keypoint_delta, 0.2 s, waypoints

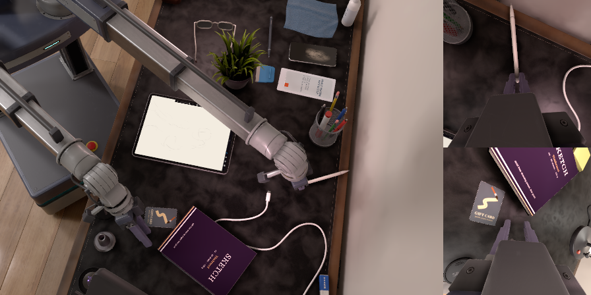R -143 1234 310, 37 87 -32, 16 -40 -90, 30. L 271 1254 469, 29 95 9, 30 0 -95, 8. Camera 1274, 4 91 42, 100 -4 0

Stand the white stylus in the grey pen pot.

R500500500 L500500500497500508502500492
